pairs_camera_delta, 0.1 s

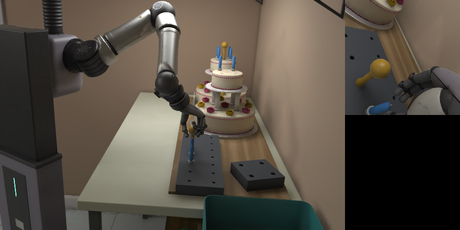R 64 60 1159, -3 95 32, 93 -9 36, 23, tips 12 22 104, 20 57 105, 5 57 105, -8 34 55. Base. Camera 547, 3 -95 -32

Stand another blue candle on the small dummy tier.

position x=+0 y=+3 z=+1 thumb thumb_x=+0 thumb_y=+0 thumb_z=+0 index index_x=+0 index_y=+0 index_z=+0 middle middle_x=+0 middle_y=+0 middle_z=+0 ring ring_x=+0 ring_y=+0 ring_z=+0 | base forward=+0 left=+0 turn_left=+0.0
